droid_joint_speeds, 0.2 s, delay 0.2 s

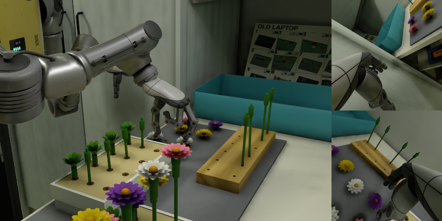R joints 57 50 -53 110 -140 87 -108, 609 -145 85, 0 1 -100, 99 -14 0, 61, tips 12 10 134, 25 87 136, 7 87 135, -10 43 71. L joints -1 7 -45 139 -51 -110 26, 396 207 72, 11 37 -92, -95 -24 -21, 104, tips 9 10 133, 25 -112 135, 6 -113 135, -11 -113 131. Torso joints 713. Base. Camera 769 -1013 459, -19 92 -34, 98 20 -1

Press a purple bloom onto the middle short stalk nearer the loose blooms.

[-0.01, 0.00, -0.01, -0.01, 0.00, -0.01, 0.00, 0.46, 0.000, 0.000, 0.000, 0.000, 0.016, -0.005, 0.000, 0.013, 0.000, -0.005, 0.000, 0.010, 0.00, 0.00, 0.00, 0.00, 0.00, 0.00, 0.00, 0.00, 0.000, 0.000, 0.000, 0.000, 0.000, 0.000, 0.000, 0.000, 0.000, 0.000, 0.000, 0.000, 0.000, 0.000, 0.000, 0.00]
